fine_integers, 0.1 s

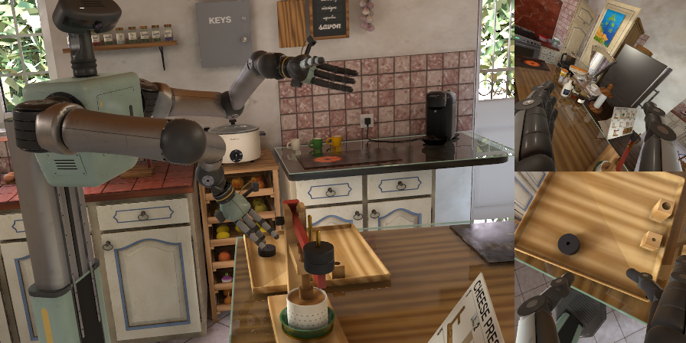R 451 109 117, 37 32 -87, 70 -72 4, 78, tips 0 -48 144, 23 103 129, 0 47 146, -23 102 129. L 694 150 564, 86 -51 -7, -44 -79 44, 126, tips 0 76 145, 23 -74 147, 0 -74 147, -23 -74 147. Base. Camera 846 -1233 675, -26 93 -26, 97 25 -7
45149,10872,11657,-26774,-11025,-7178,7756,0,-4832,14446,2303,10257,12924,0,4694,14615,-2303,10241,12902,69415,14966,56444,19137,-824,15713,12610,0,7574,14486,2303,-7407,14654,0,-7407,14654,-2303,-7407,14654,0,0,0

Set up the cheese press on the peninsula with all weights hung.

44517,15641,9879,-26316,-11651,-7186,7953,0,-4974,14445,2303,10230,12943,0,4792,14615,-2303,10213,12929,69402,14950,56426,19145,-846,15712,12610,0,7576,14485,2303,-7410,14652,0,-7410,14652,-2303,-7410,14652,-5,-1,-4
